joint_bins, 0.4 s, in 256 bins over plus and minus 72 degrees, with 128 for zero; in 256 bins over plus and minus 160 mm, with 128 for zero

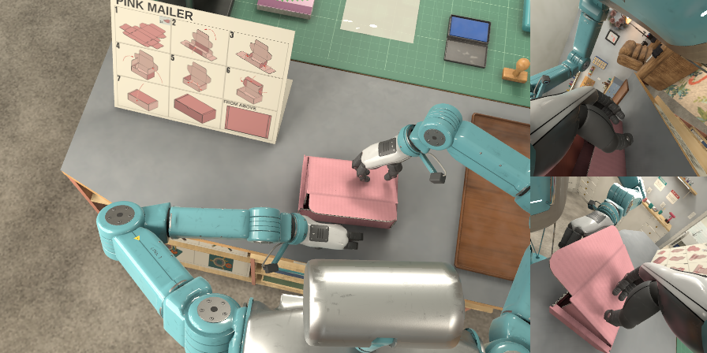R joints 98 29 -83 93 105 -71 -29, 475 -44 120, -4 -13 -99, -5 99 -12, 30, tips 15 24 124, 21 69 125, 4 69 125. L joints 66 52 -84 138 52 -30 -3, 335 11 49, 23 -40 -89, 3 91 -41, 30, tips 15 -24 124, 21 -69 125, 4 -69 126. Torso joints 262. Base. Camera -30 147 1283, 37 4 -93, 14 -99 1

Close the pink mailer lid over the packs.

125 132 125 139 116 136 132 85 128 128 128 128 129 128 128 128 128 148 120 131 131 155 100 139 81 128 128 128 128 128 128 128 128 128 128 128 128 128
